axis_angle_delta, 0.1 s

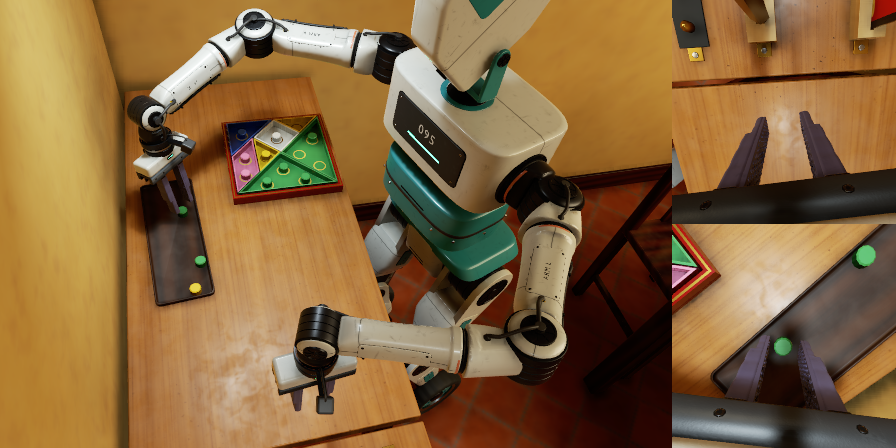R 550 -343 52, -8 15 -99, 90 44 0, 36. L 540 250 118, 0 0 -100, 97 -24 0, 40. Base. Camera 763 540 1096, -38 -49 -79, -84 53 8

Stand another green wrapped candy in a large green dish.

right position: 0.0 0.0 -0.6
left position: 0.0 0.0 0.0
base: 0.0 0.0 0.0
